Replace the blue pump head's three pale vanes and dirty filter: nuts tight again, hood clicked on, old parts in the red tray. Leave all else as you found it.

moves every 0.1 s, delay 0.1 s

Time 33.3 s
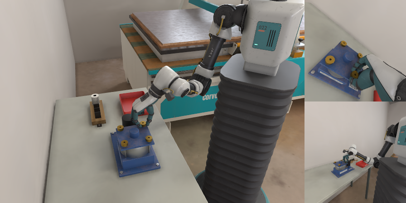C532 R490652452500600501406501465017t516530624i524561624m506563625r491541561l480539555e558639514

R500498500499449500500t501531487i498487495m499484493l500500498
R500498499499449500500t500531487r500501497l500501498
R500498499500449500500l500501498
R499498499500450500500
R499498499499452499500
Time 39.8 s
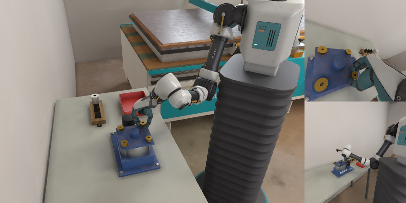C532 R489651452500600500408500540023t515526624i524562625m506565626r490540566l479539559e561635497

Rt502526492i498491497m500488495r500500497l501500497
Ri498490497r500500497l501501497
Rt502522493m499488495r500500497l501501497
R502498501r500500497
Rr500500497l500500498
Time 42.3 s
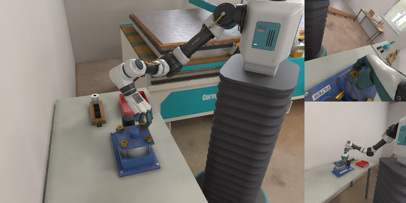C532 R490651452500600500578500438017t517530624i524562625m506563625r490543556l478542551e522617523

R501498498500524500500t499497500i500503500m500504500
R501499499500544500500t499496500i500505500m500506500
R501499500500550500500m500504500
R502498500500549500500i500501500
R502498499499549500500t499499500i500501500r500499502l500499501
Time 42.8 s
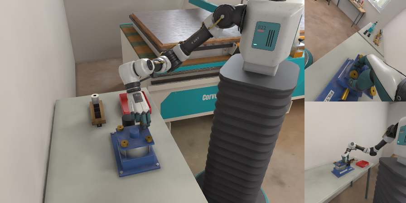C532 R490652452500600501521501402028t517525625i524567625m506568625r490543556l478542551e525617540

R501498499499548500500t499500500r500498506l501498505
R501499499500549500500i500502501r500499504l500499503
R501499499500550500500r501497504l501499505
R501499499500551501500t499500500r500498504l501499504
R500499499501551501500
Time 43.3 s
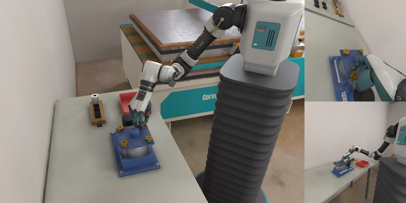C532 R490651452501600499443499418029t516524625i524569626m506568625r490540562l478540556e538628540

R501500499501552500500m501501500r500500502l500500502
R501500499502553500500r500501502
R501500499502556499500t500506500i500494500m500495500r500501502l500500501
R502499499501556499500m500495500
R502499499501550500500t500506500i500493500m500495500
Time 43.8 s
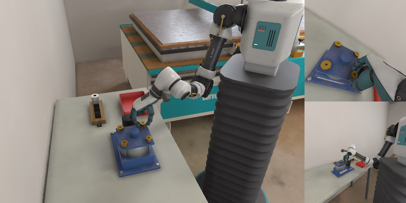C532 R490651452500600499400501503024t515527625i524566626m506566625r490540566l478539559e560638510

R502499499502531500500t501500500m500495500
R502499499502506500500t502514496i499493498m500494498r500500499l500500499
R502499500501476499500t503523492i498490496m499489495r500500497l501500497
R502499501500454499500t503527489i498488495m499487493
R502498501500446500500t502524491i498490496m499488495r500500497l501501497
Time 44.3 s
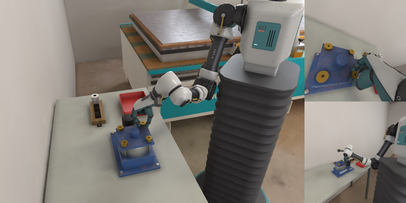C532 R490652451501600500401501516017t516530624i524561625m506564625r490540564l479539558e562637501

R501498501500444501500t501527489i498488495m500487494r500500497
R501498500500446501500t501529488i497486495m500486494l500500498
R501498500500447500500t501531486m500486493r500500497l500500498
R500498500500448499500l500500498
R500498499499448499500r500501497l500501498
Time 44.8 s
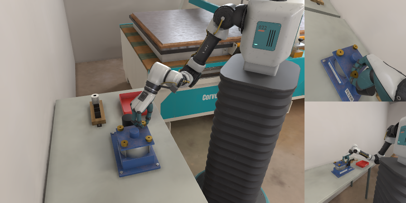C532 R490652452500600501433500425016t517531624i524561625m507563625r490540560l479540554e548635530

R500498499499450500500
R500498499499451500500t500531487r500501498l500501498
R500498498500451500500
R499498498500452499500
R499498498500451499500t500531487r499501499
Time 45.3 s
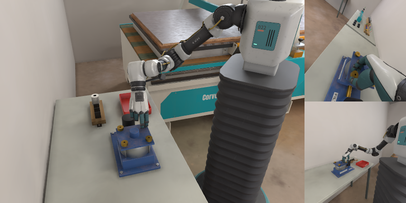C532 R490652452499600501519501402016t517531624i524561625m507563625r490541557l478541552e526618542

R499498498499448500500
R500498497499450500500t499522492i499490497m499489496
R500497497500469499500t499507498i500497499m500497499r501500500
R501497497500495499500t500499500i500501500m500501500
R501498498500523500500t500497500i499504500m500504500
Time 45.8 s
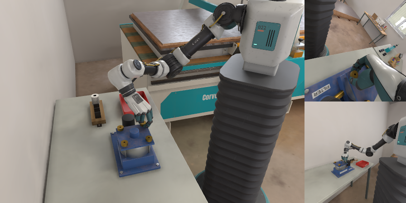C532 R490651452500600500578500437019t518529624i524562625m507564625r491542556l478541551e522617521

R501498499500543500500t499496500i500506500m500506500r500499501l500500501
R501498500500550500500t498496500i499506500r499499502l501498503
R502498500499550500500t498497500m500502500r499499506l501498505
R502498499499549501500t498499500i500502500r500500504l500499504
R502499499500548501500t499501500r500500503
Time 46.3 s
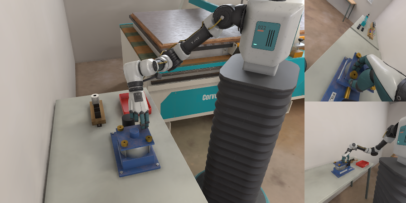C532 R490651452500600500512500401030t516524624i523569625m507569625r490540561l479539555e525617540

R501499499500548500500r500500502l500500502
R500499499500550500500r500500502
R500499499500551500500r500500502l500500502
R501499499501552500500r500500502
R501499499502552500500r500500502l501500501
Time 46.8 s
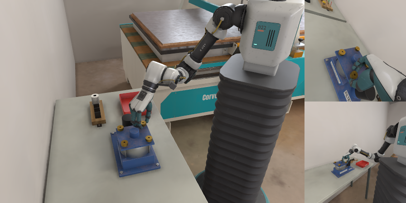C532 R490651452501600499428500431029t515525624i524569625m507569625r490540564l478539558e543632535

R501500499502553500500l501500501
R501500500502555500500
R502500500502556500500
R502499499501550500500t500505500i500495500m499496500
R502498499501530500500
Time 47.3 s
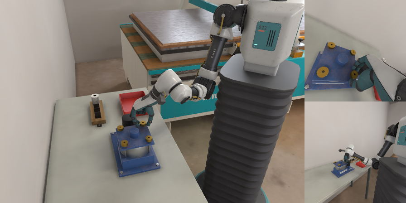C532 R490651452500600499403500523029t515525624i524569625m507569625r490540566l479539559e561638504

Rt500505500i500495500m500496500
Rt500499500i500495500m500496500
Rt501507498i499497499m500498499
R502499500t502520494i498492497m500492497r500500498l500500498
Rt503530488i498487495m499488494r500500497
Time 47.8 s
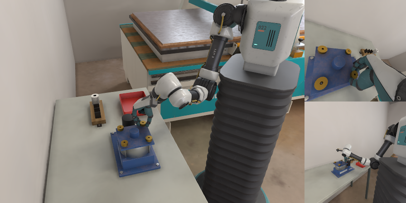C532 R490651452500600499408500539021t515529624i524564625m506565625r490540566l479539559e561636497

R502498500501495500500t502523492i499489496m500491496l501500497
R501498500500475500500i498488496m500490496r500500497
R500498501500456500500r500500497l501501498
R501498501499447500500t503524492m500489496r500500497l500500498
R500498500499445500500t502527489i498487496m500488495r500500497l500500498
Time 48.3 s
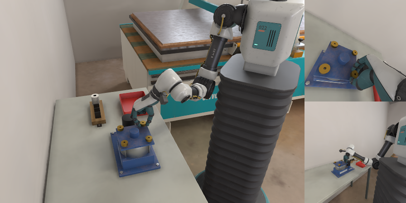C532 R490651452501600500400501495018t516531624i524563625m506564624r490540561l479540555e561638505

R500498499500446501500t502530487i498486495m500487494l500500498
R500498499500447501500t502532486i497485494m499486494r500501497l500501498
R501498499499449500500l500501498
R500498498499450499500i497485495
R500498498500450499500t501531487r499501499l500501499
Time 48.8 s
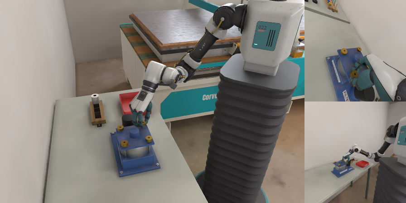C532 R490651452499600501449500414016t517531624i524562625m505563624r491541557l479541552e542631536

R500498498499451499500
R500498498499451499500
R500499498499452500500t500531486r500502499
R501498498500450500500
R501498498500448499500
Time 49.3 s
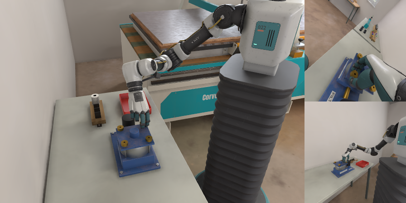C532 R490651452499600500537501407016t517531624i524562625m504563624r490543556l478542551e524616539

R501498497500451499500
R501496497500469499500
R502494497500489499500t499531486
R502491498
R502490498
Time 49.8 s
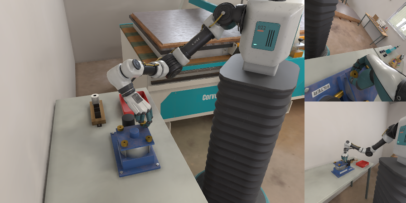C532 R490651452500600500581500441016t516531624i524562625m505563624r490543556l478542551e522617520

R502492498
hold
Rt502529488i497485494
hold
hold
